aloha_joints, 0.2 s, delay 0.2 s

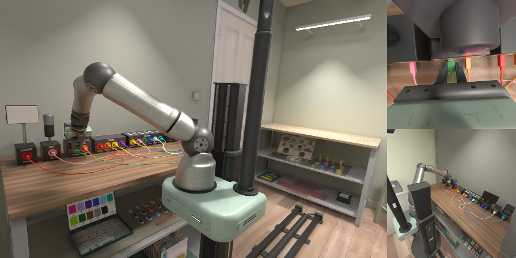R joints 32 56 -56 88 57 40 -15, 265 -625 51, 0 -41 -91, -100 -1 1, 19. Torso joints 467. Base. Camera 554 491 364, -70 -70 -17, -71 70 6
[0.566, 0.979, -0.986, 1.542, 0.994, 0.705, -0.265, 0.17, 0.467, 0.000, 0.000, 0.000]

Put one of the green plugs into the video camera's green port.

[0.585, 0.993, -0.979, 1.510, 0.998, 0.698, -0.262, 0.00, 0.467, 0.000, 0.000, 0.000]
